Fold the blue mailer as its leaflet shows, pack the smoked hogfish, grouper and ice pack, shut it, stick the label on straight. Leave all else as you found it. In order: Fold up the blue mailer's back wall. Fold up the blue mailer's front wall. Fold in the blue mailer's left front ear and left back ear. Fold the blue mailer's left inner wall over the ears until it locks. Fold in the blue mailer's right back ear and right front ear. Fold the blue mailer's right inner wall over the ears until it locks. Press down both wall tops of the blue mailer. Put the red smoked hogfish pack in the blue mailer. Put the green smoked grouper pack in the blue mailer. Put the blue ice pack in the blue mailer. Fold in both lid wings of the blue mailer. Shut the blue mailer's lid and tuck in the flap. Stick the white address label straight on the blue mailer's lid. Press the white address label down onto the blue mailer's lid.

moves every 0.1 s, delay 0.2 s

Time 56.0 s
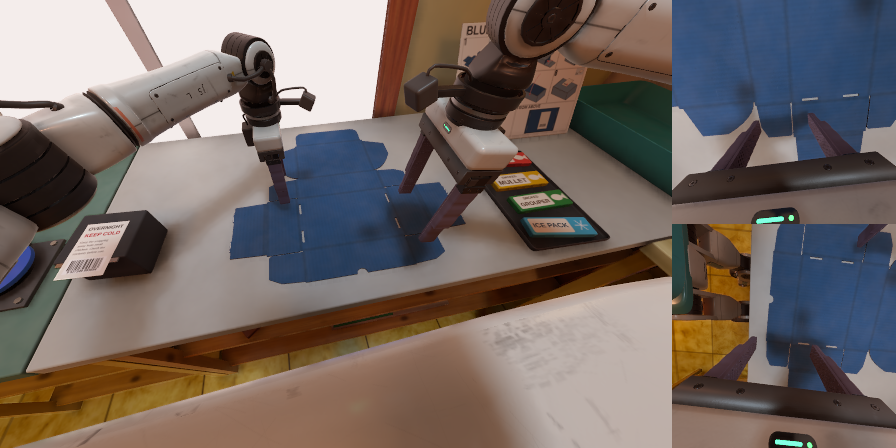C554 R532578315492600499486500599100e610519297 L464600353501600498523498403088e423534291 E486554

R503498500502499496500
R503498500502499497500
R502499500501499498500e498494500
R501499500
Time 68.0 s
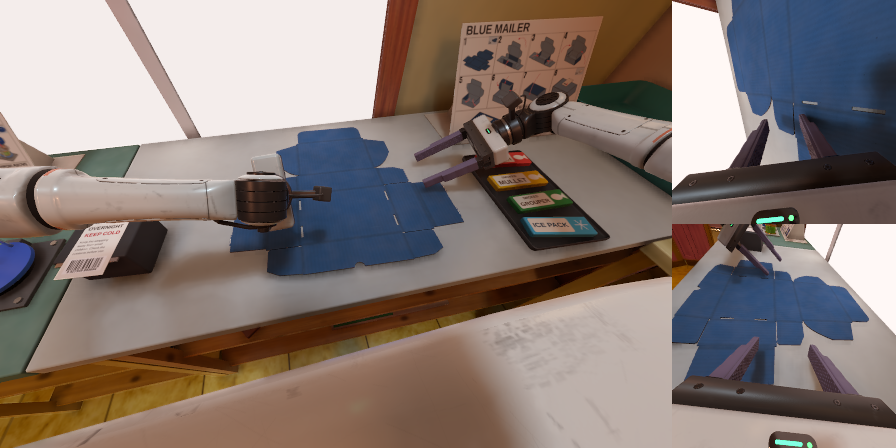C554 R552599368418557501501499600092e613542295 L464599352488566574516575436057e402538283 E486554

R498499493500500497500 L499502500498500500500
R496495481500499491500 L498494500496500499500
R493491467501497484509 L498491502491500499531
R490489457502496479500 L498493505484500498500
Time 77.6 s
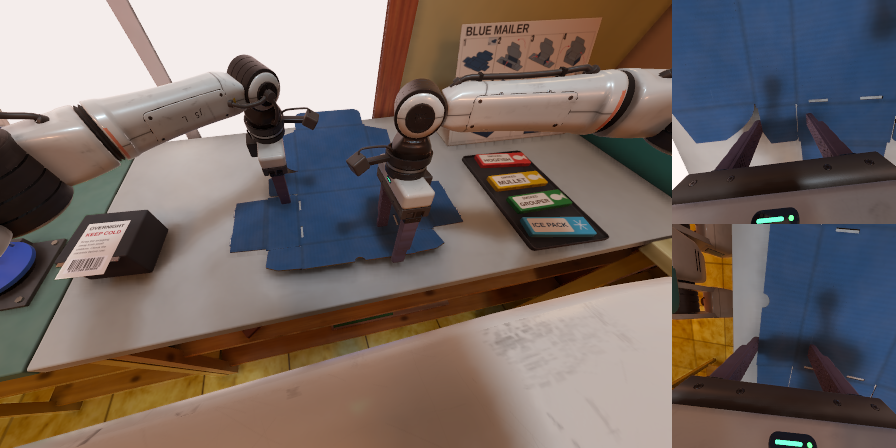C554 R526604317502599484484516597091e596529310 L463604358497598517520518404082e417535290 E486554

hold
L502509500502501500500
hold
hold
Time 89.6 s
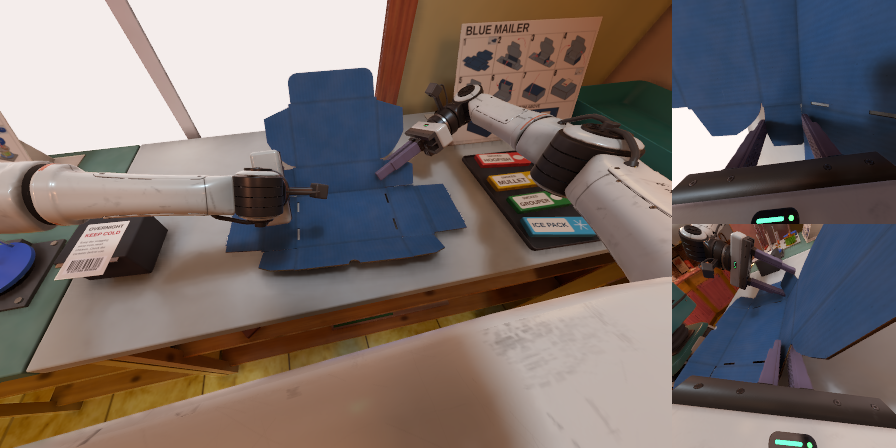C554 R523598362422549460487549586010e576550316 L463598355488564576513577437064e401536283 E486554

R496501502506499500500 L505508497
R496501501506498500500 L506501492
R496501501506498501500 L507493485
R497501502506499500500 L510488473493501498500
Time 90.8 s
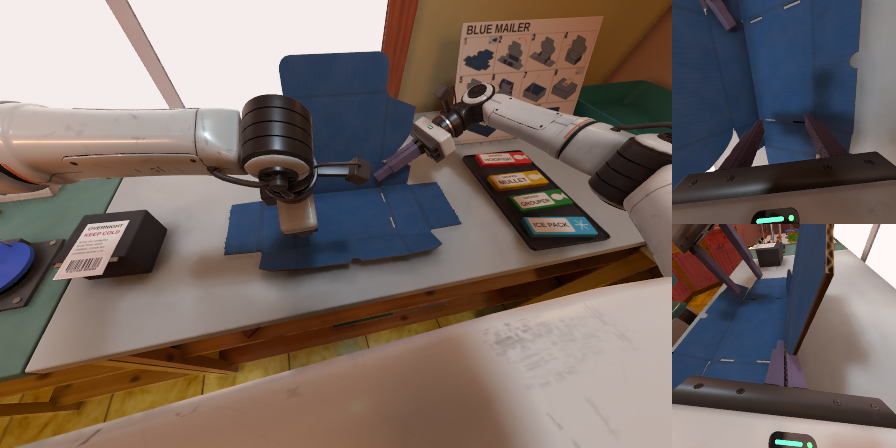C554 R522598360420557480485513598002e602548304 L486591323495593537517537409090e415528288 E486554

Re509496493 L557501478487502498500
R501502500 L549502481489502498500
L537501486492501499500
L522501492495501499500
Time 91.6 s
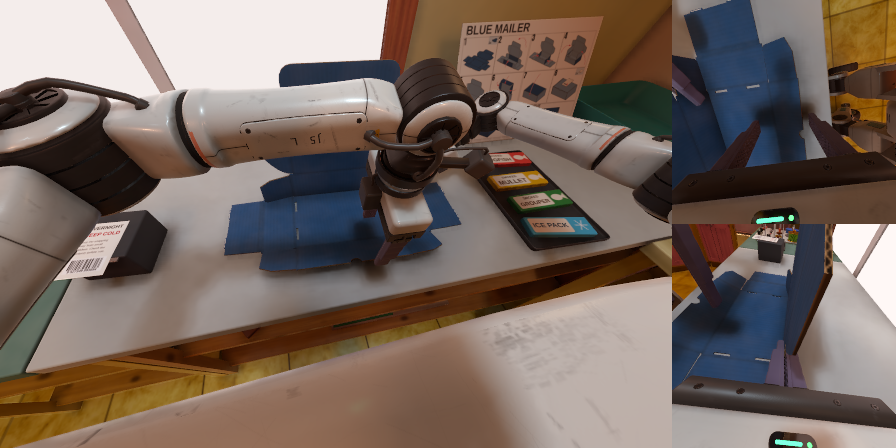C554 R522598359419557487485501599002e607547300 L515592311497599514515514402090e443530292 E486554

hold
L494515502
L489527504
L491524506
L497513507500501500500
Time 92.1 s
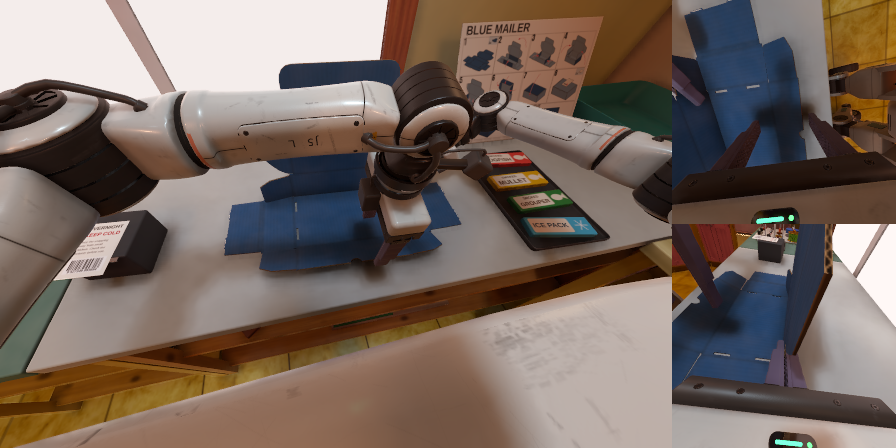C554 R522598359419557487485500599002e607547300 L514596311498599514515514402090e440533293 E486554

L499500508
L498490509
L498484513
L497483518
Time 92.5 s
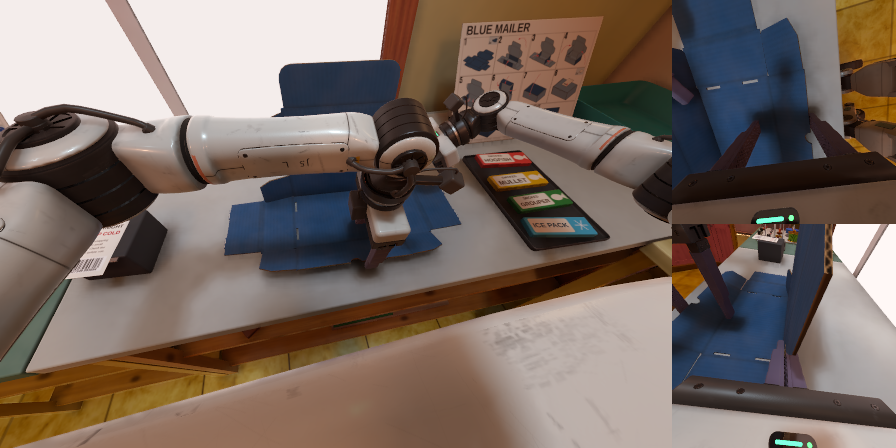C554 R522598359419557487485500599002e607547300 L512600314498599514514514402090e439533293 E486554

L496484528
L494485539
L494493540
L495503533
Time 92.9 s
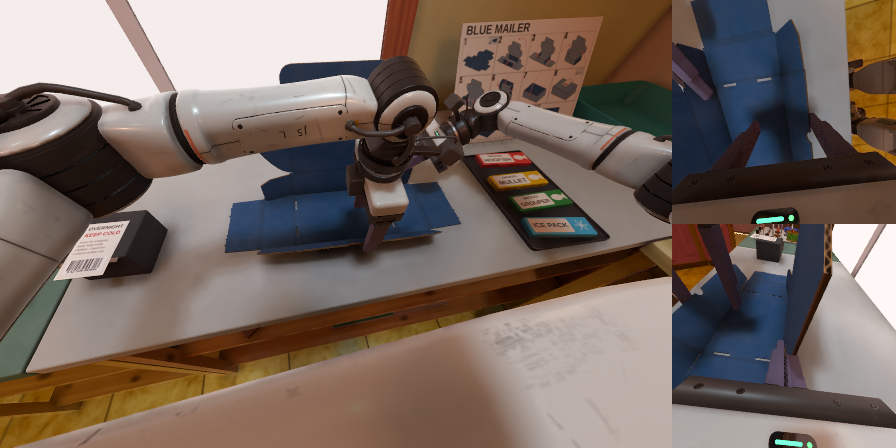C554 R523598360419558489486499599002e608547300 L511592323498599513514513402090e441529293 E486554

R501502497499498501500 L496508526
L497511522
L498510514
L499505505
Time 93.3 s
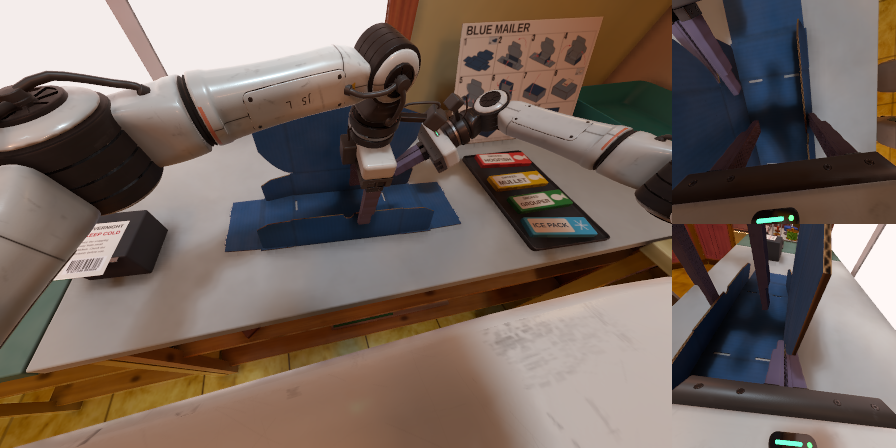C554 R522598360419558489486499599002e607547300 L509592336498599512514513402090e445530292 E486554

L501498490
L501493477501499499538
L491497470502498494500
L477504469503496489500
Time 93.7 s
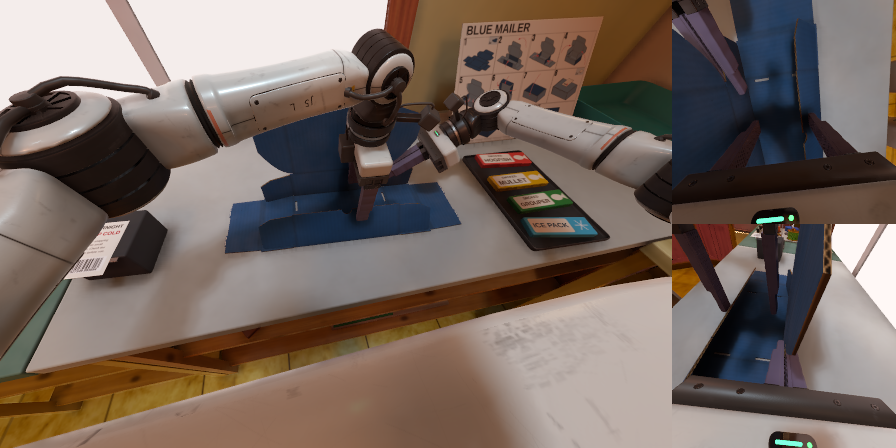C554 R522598359419558488485500599002e607547300 L509592335498599513514513402090e442530292 E486554

L466508474503495486500
L461508481503495485500e428524481
L457507488502495484500e427527471
L453507493502495484500e430523462
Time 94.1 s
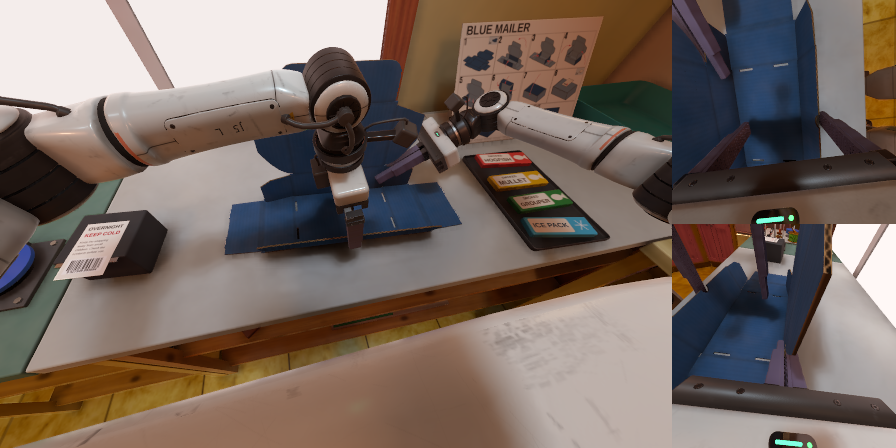C554 R522598359419557487485500599002e607547300 L498594323514597519522515404128e413536288 E486554

L452507496502495485500
L453507496503495485500
L453507496503495485500
L454506496502495485500
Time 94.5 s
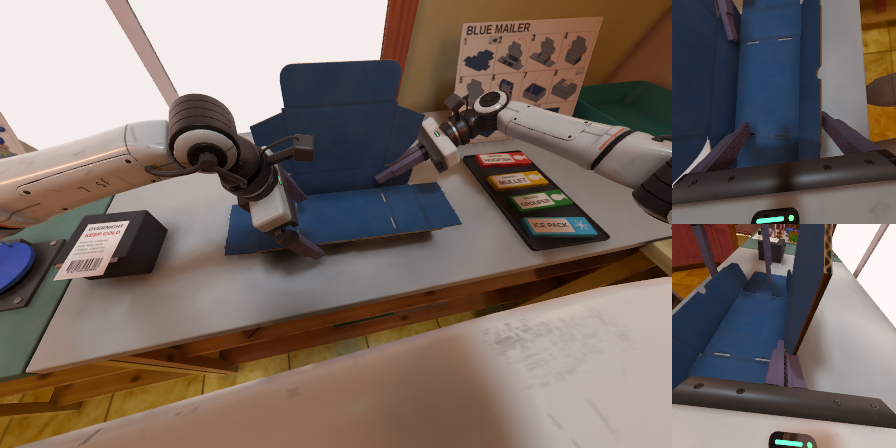C554 R522598359419557487485500599002e607547300 L478596320535590525533512407128e384546268 E486554

L468504498502496490500
hold
R501502500
hold
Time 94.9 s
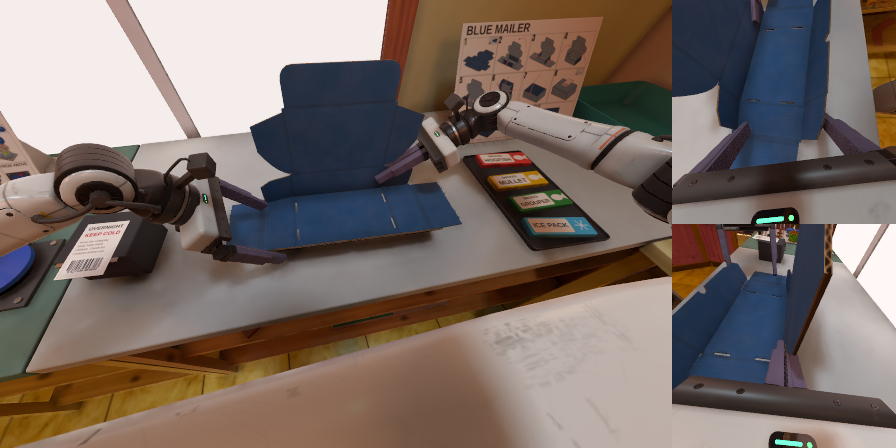C554 R523598359419557487485500599002e607547300 L462598319549581531541509409128e372550250 E486554

L499501500
hold
L497501505499497500500
L491501517499491500500
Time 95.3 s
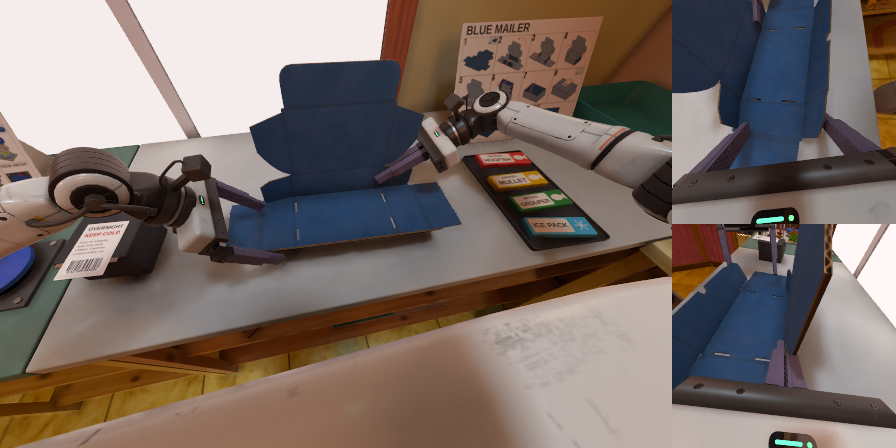C554 R522598359419557487485500599002e607547300 L462599319549582531541509409128e372549250 E486554

L486501527500489500500
L487501533500493500500
L491501534
L494501528
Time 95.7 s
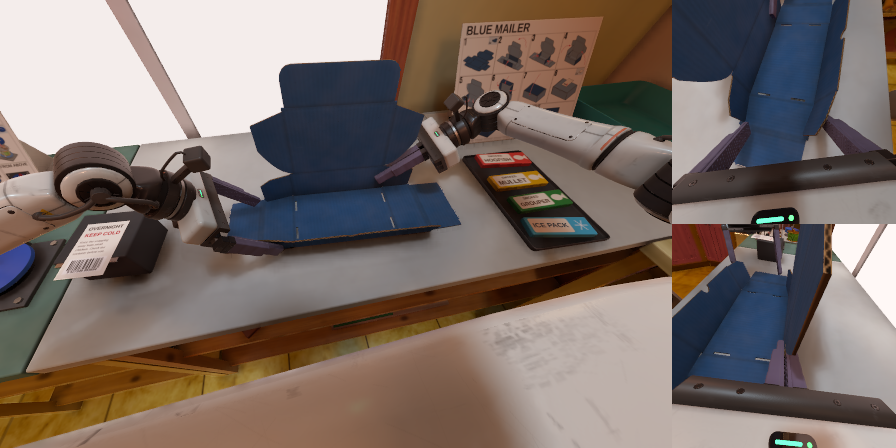C554 R522598360419558489487500599002e608547299 L458599327546582535551508414128e373550253 E486554

L498499520501502500500
L505499511501507500500
L511500504501512500500e507498511
L516500499501515500500
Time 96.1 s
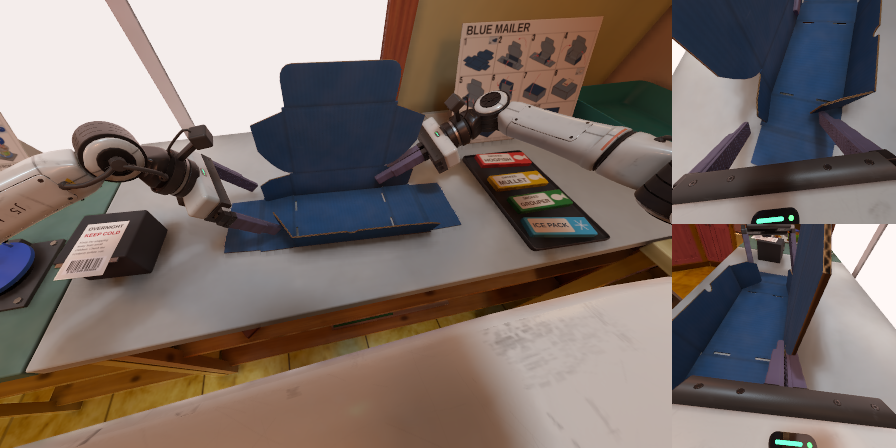C554 R522598359419557488485500599002e607547300 L456599338546582534549508413128e377550258 E486554

L518500493500517500466
L516498485497516499500
L513497481496513499500
L512498483496509499500
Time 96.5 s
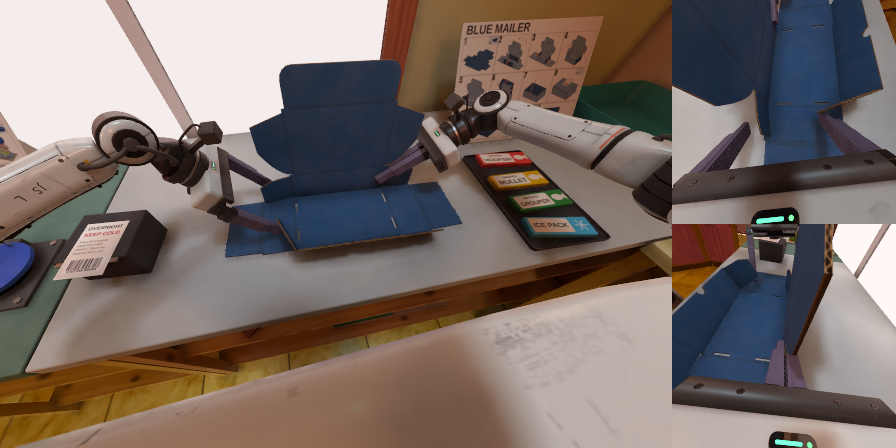C554 R522598359419557486484500599002e607547300 L463599336553582522527508404128e380550263 E486554

L517499488496506499500
L527500495
L535501501499501500532
L536501503
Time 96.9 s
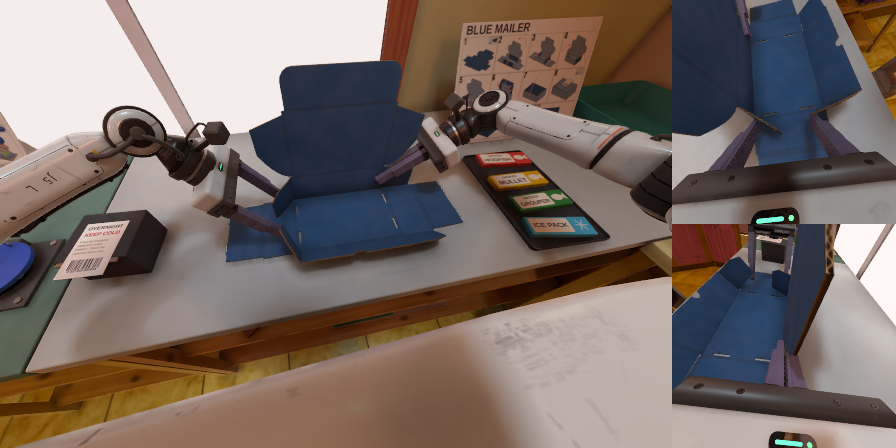C554 R523598358419557485482500598002e607547300 L469598330556582511515502401094e384550267 E486554

L532501503
L521501504
L511501505
L505501506
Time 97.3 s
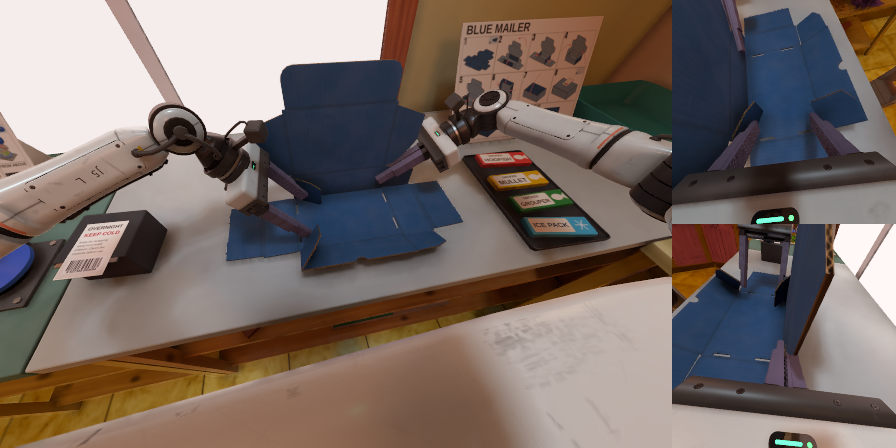C554 R523598359419556485483500598002e607547300 L482598331555583510515502401106e391551273 E486554

L503501506
L502501504
hold
hold
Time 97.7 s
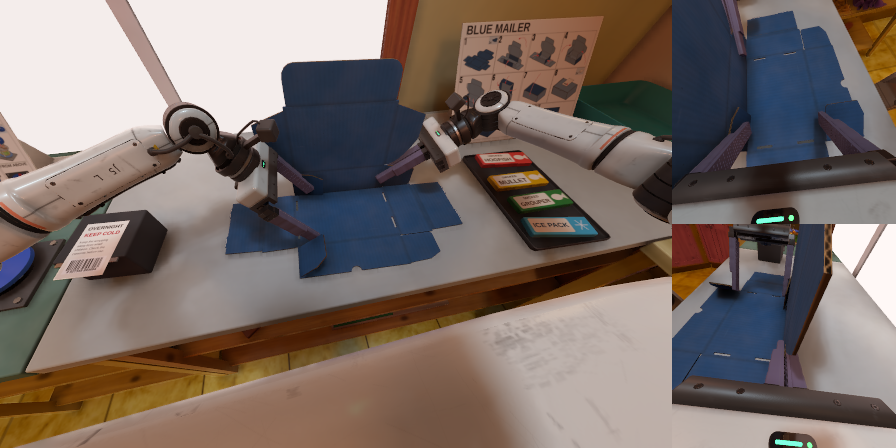C554 R523598359419557488485501599002e607547300 L484599333556582510515502401125e392551274 E486554

hold
L500497503503500500470
L499493504507500500500
L499483503
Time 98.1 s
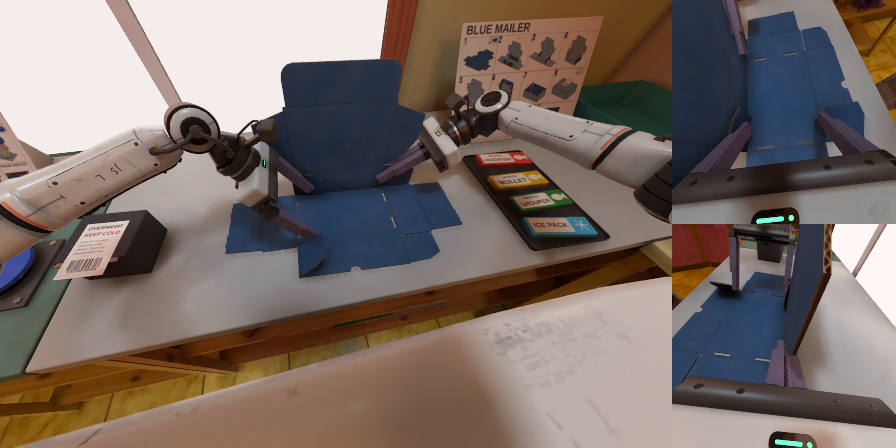C554 R523598359419557488485501599002e607547300 L484599333556582511515503401125e392551274 E486554

L498473503503501500500
L493469500
L487467498
L478470494
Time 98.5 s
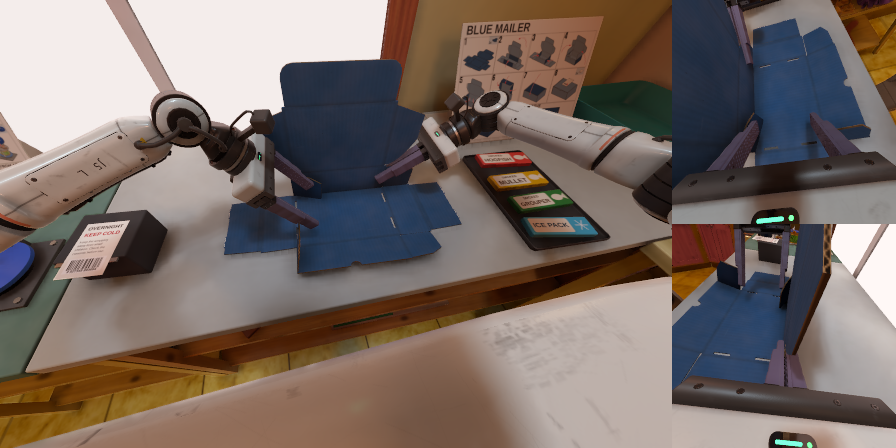C554 R522598359419557487485500599002e607547300 L483591334556582515514509401095e390547274 E486554

L473477492
L481488495
L494496499
hold
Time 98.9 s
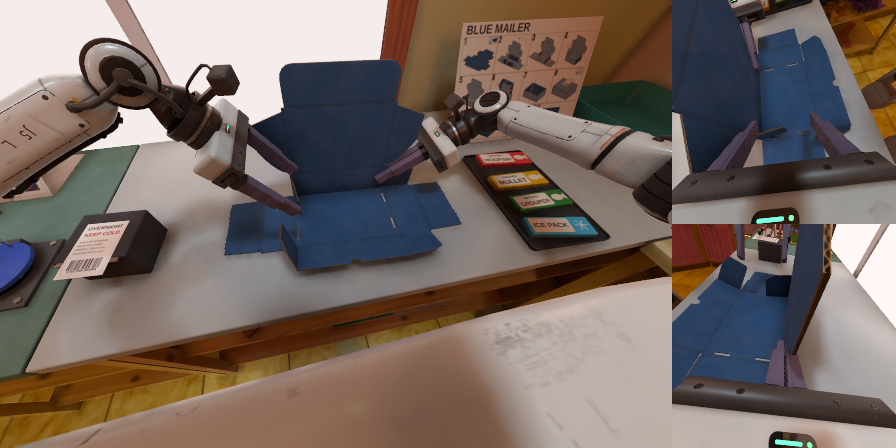C554 R522598359419557487485500599002e607547300 L474579331556582516514509401095e384542269 E486554

hold
hold
hold
hold
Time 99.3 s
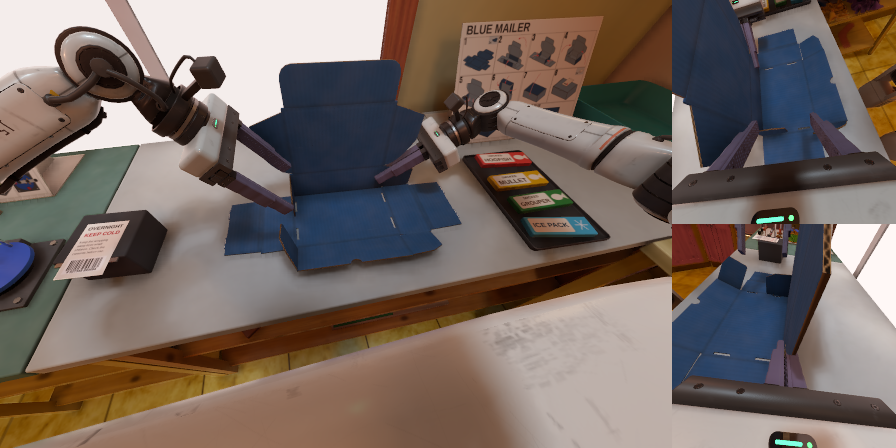C554 R522598359419557487485500599002e607547300 L473578331556582515514509401095e384542269 E486554

L500501500
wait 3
L508501492500499503495
L516502483500499506500
L524503475500499508500
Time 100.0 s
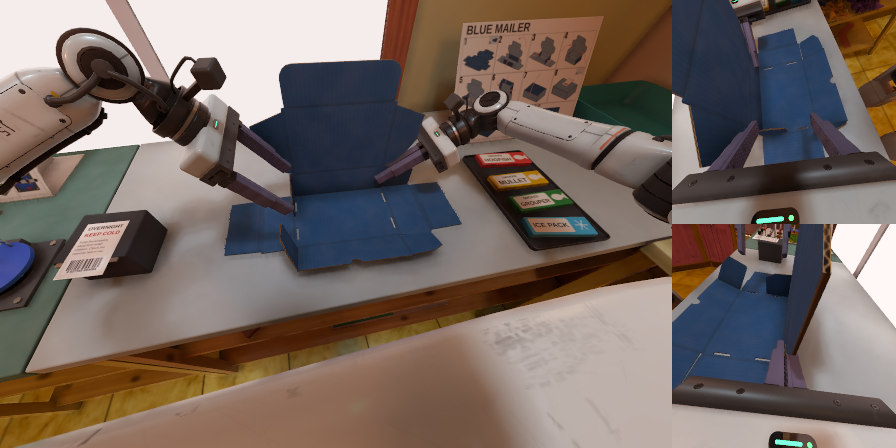C554 R522598359419557487485500599002e607547300 L475579330554583515515509401095e385542270 E486554

L527504470500499510500e515484515
L526509468500499511500e517484516
L523514469500499511500
L518522470500499510500
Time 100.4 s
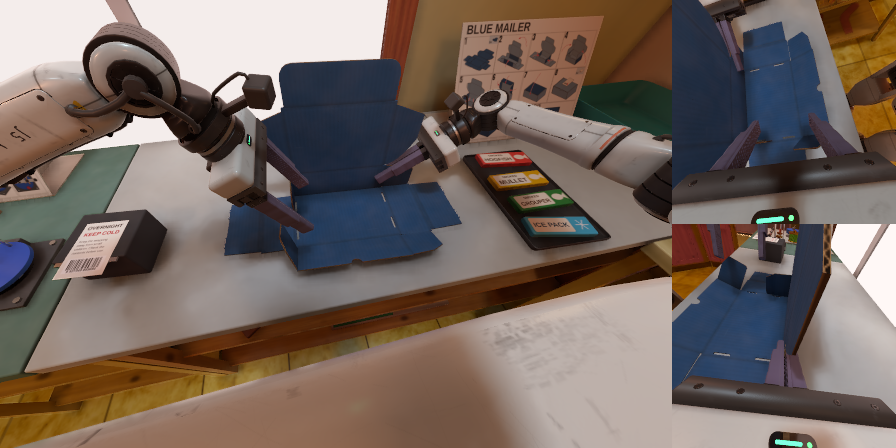C554 R522597359419557487485500599002e607547300 L485581317541590517515512402090e390535276 E486554

L513529474500499510500
L506536487
L501538501500500502500
L498529507
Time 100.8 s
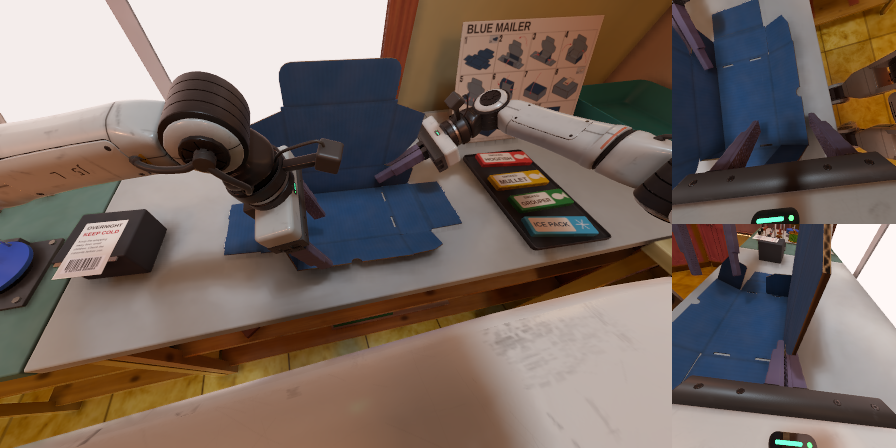C554 R522597359419557487485500599002e607547300 L491593307529594518515514402090e398536281 E486554

L499515508
L499499509
L499488511
L498482515
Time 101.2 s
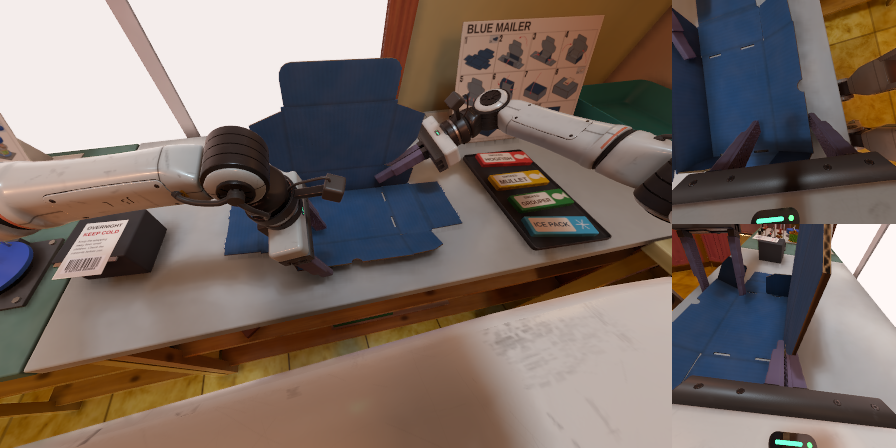C554 R522597359419557487485500599002e607547300 L490600310528594518515514402091e398540281 E486554

L498481519
L497483525
L496487528
L496492526
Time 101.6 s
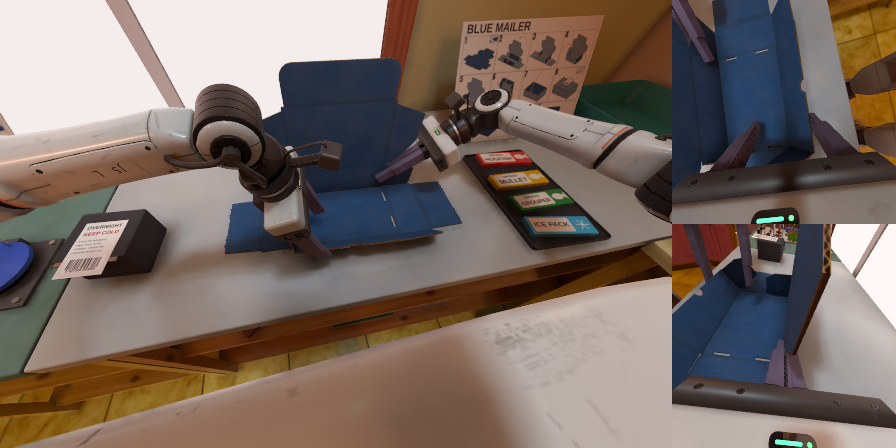C554 R523597359419557488485500599002e607547300 L489592318528594517514514402091e400536282 E486554

L497496520
L498499513
L498496506501500499537
R500502498 L495477494501500496500
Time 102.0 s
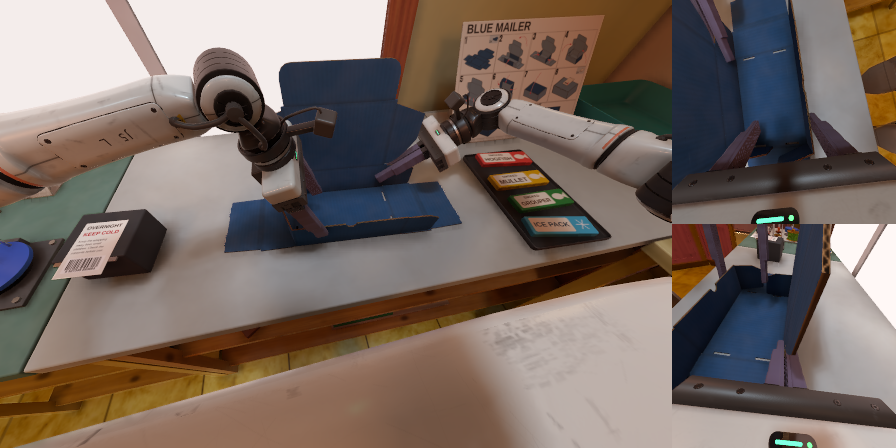C554 R523597360419558489486500599002e608547300 L488590326528594517514513402091e402535283 E486554

L487459484501500493500
L471462482500501490500
L456478484498501487500
L445494485497501486500e449517448
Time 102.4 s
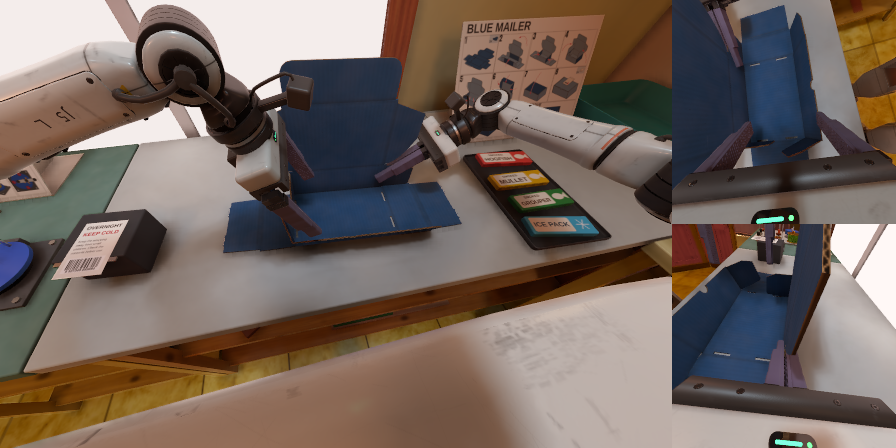C554 R522597359419557487485500599002e607547300 L481577322537591518515513402128e391533276 E486554

L440504485496502486500e454518442
L438507487497502488500e461515439
L438508489499501489500
L441514491501501490500
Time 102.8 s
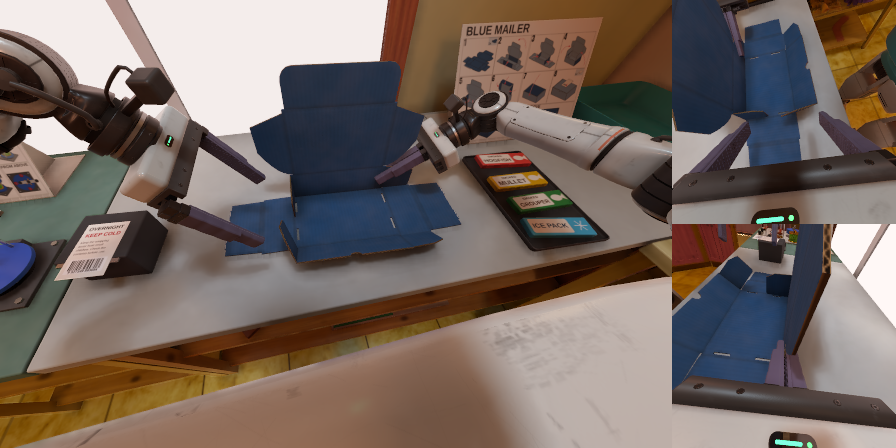C554 R522598359419557487484500599002e607547300 L456578315556582513515506401128e371541252 E486554

L447522492501501491500
L460524494501500492500
L474522496501500494500
L487513498
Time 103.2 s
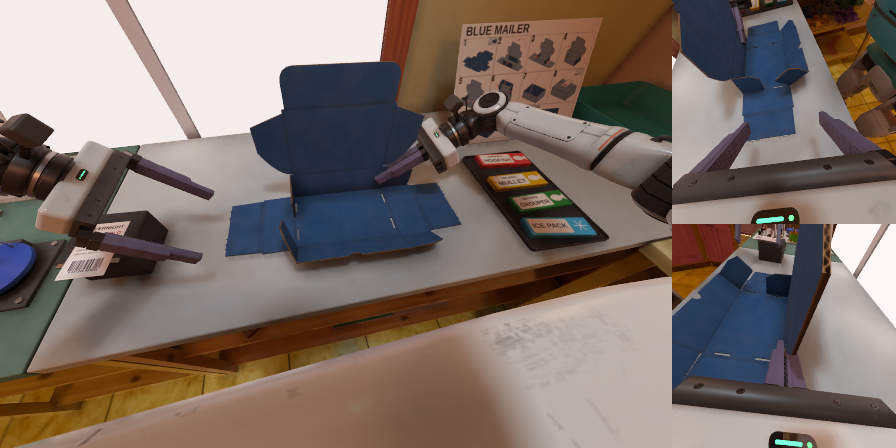C554 R522598359419557487484500599002e607547300 L433586312568572514515505401128e364545232 E486554

hold
hold
hold
hold
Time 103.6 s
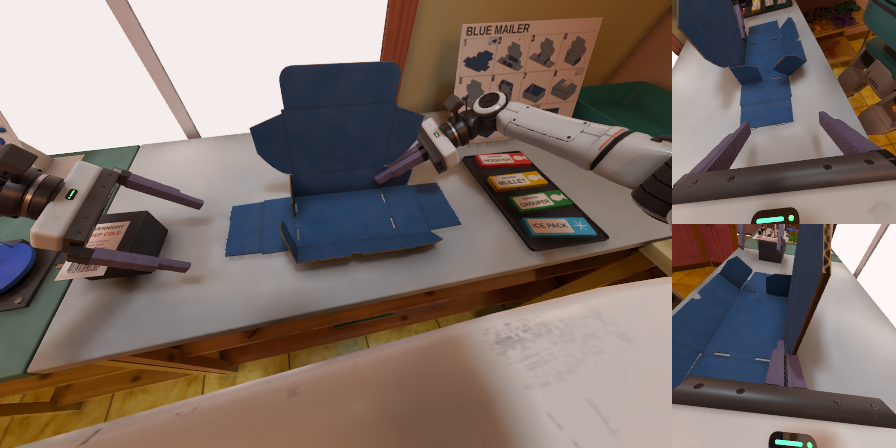C554 R522598359419557487485500599002e607547300 L430589311569571514515505401128e364546229 E486554

R502500501499500502500 L501507500500500499500
R502498501496500505500 L502514500500500498500
R503495503492499508500 L505519500500500497500
R504492503490499511500 L509521501501500496500
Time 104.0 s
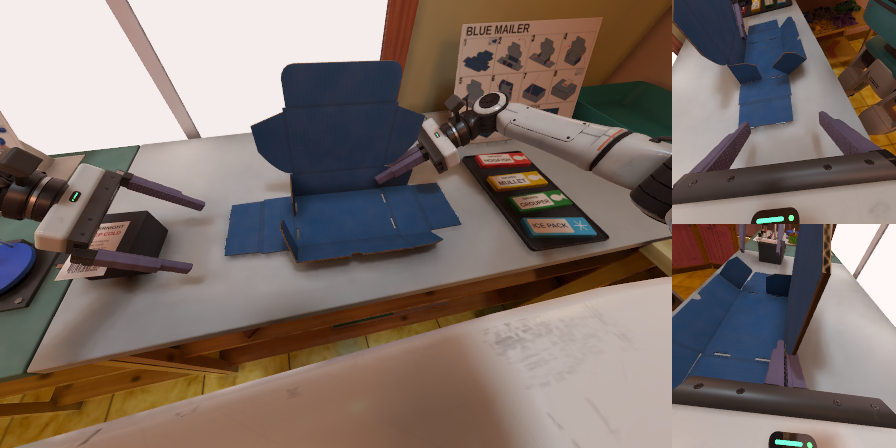C554 R523598359417554486485503599002e606548300 L430592311570570514515505401128e364547229 E486554

R504492503492499511500e488516505 L520520503
R504495502494499509500e490515503 L531515505
L538507506e505506517
R501501500499500501500 L539498506501500500500e505502517
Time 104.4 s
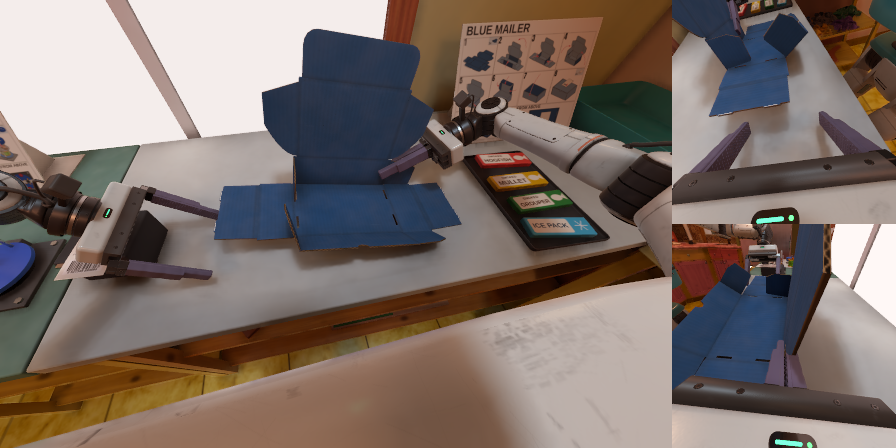C554 R524594360411541478482513598002e601553303 L439600312573567515515505401128e365551232 E486554

R499506499503500496500 L538488501509498502500
R497509499505501492500 L536481495517495504500
R497510498506501490500 L535483491518494505500
R497510499506501490500 L535489490517493505460e497495495
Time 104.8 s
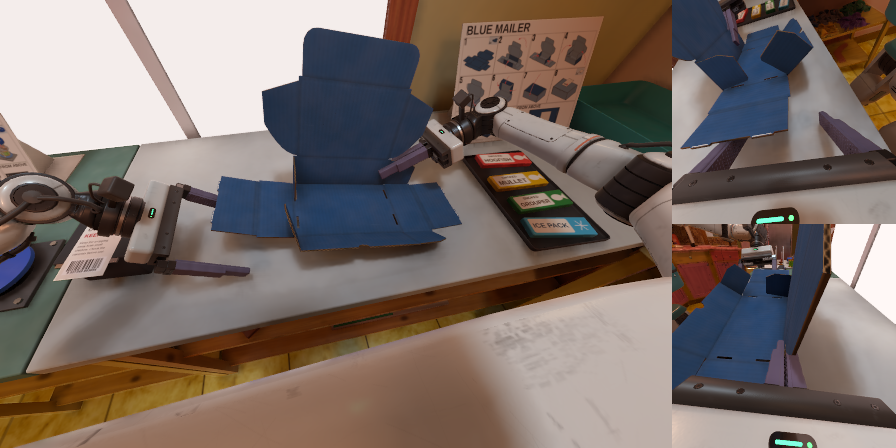C554 R523596360414547479482511598002e602552303 L455596313570567526518518403128e366551233 E486554

R498508501505502493500 L538492494514494505500e503501512
R500504502503502496500 L541493502510495505500
R500502501 L531491521500495507500
L512487541488495509500
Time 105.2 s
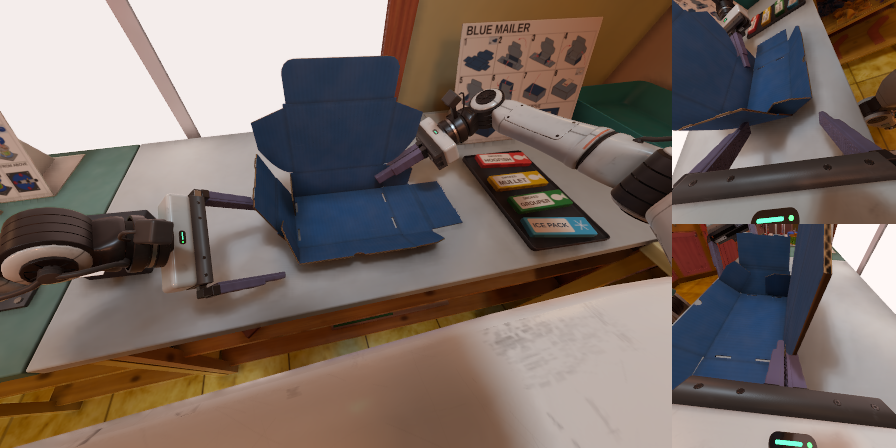C554 R523598360419557483484507598002e604549302 L472592311561565546525540411113e368552239 E486554

R498502501502502501500 L507484539484497514500
R499502499504502501500 L513486520487500519500
R498502497506501501500 L517494507491501522500
R497502496506500500500 L516502504494501523500e547469546
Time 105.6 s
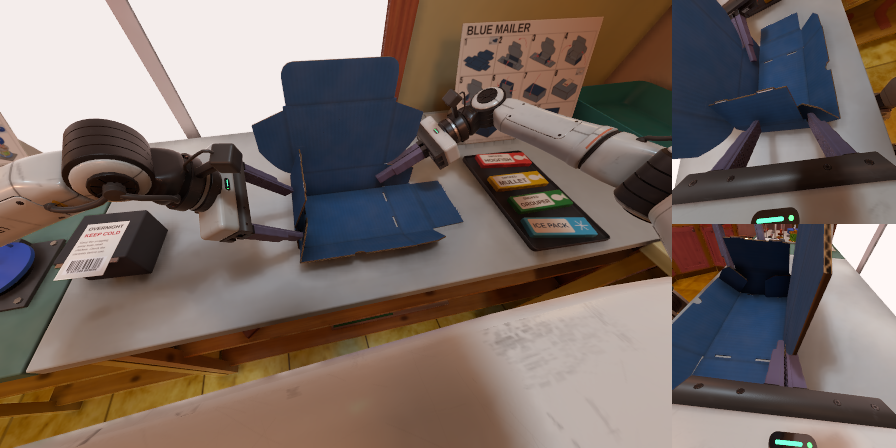C554 R523598360419556485485504599002e605549301 L477586323543584534522527406088e382544267 E486554

R496502496504500500500 L512509503493500521500
L509514502492498519500
R497502499501500501500 L507517501491497516500
L505518500490497515512
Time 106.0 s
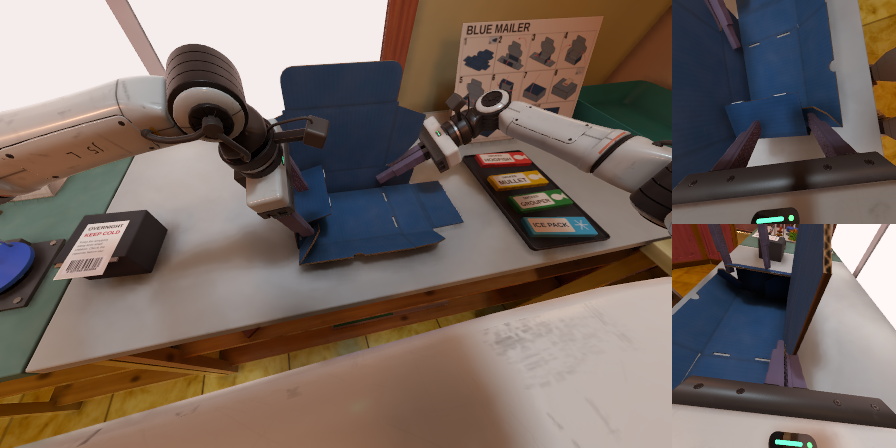C554 R523598359419558488485499599002e608549299 L482589325513596525515523404088e403533284 E486554

L500516499491506511500
L494514496492519504500
L487515494492532500500
L481515495492543499500
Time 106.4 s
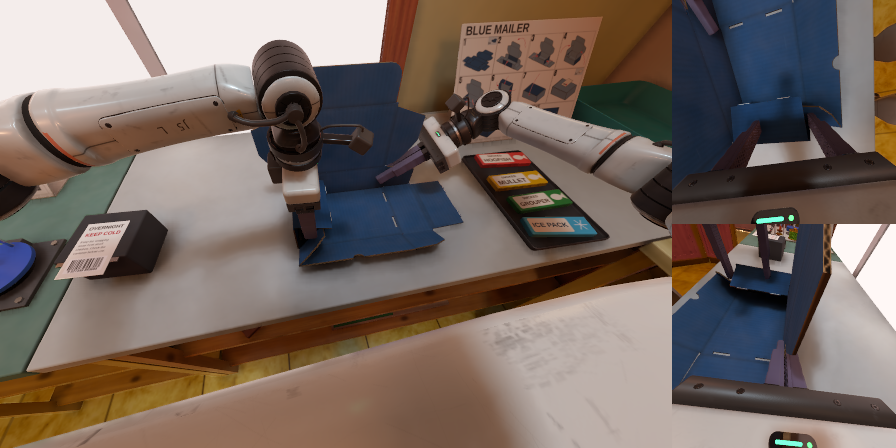C554 R523598360419558490486498599002e608549299 L482591325498599517503517401100e412531288 E486554

L478516498491549501500
L477517502490550502460
R496502498 L481517507490547504460
L486518511490544506460
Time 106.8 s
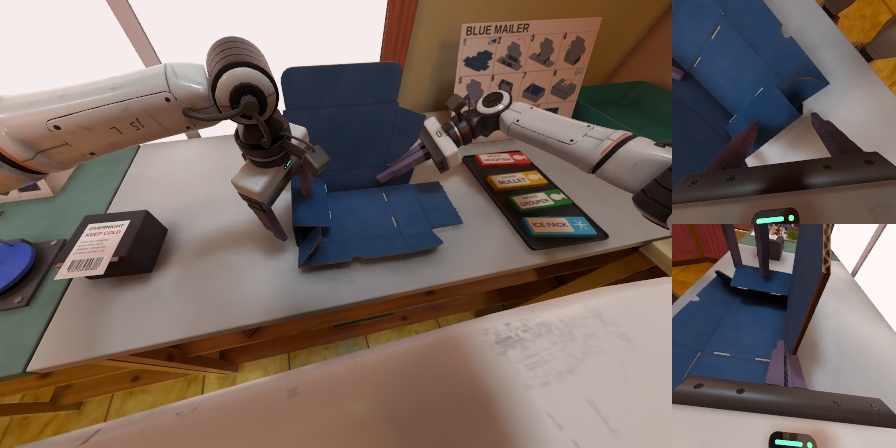C554 R523598360419558490486498599002e608549299 L474591325506599513440514421099e403532284 E486554

L496520514491543507500
L502523513492542509460
L504529508492531511500
L503536502492514512500
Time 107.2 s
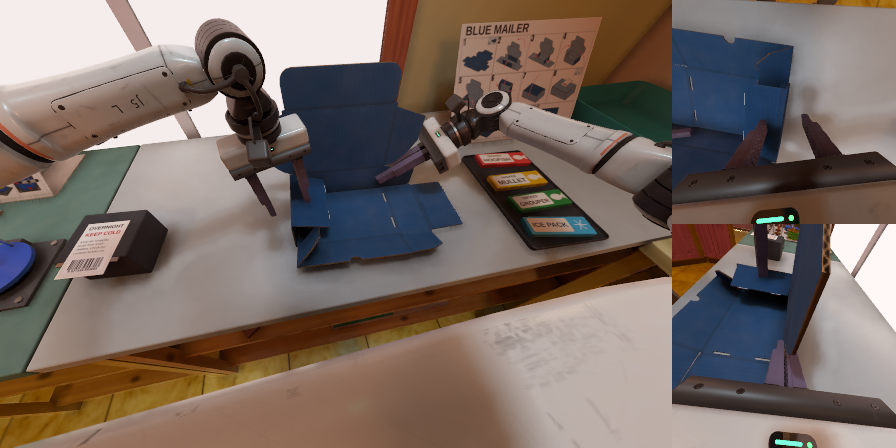C554 R523598360419558490486498599002e608549299 L473590332506600506404507473046e408531287 E486554

L505542500493504512500
R500503503499500500500 L500503503500500499500
hold
R497503501
